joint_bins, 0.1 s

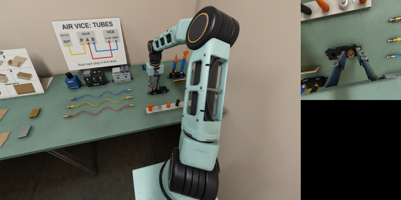R joints 27 41 32 88 -24 59 -173, 576 -45 58, 0 0 -100, -9 100 0, 38. Torso joints 324. Base. Camera -4 118 598, 65 -15 -75, -23 -97 0

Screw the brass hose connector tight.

128 128 128 128 128 128 128 0 128 128 128 128
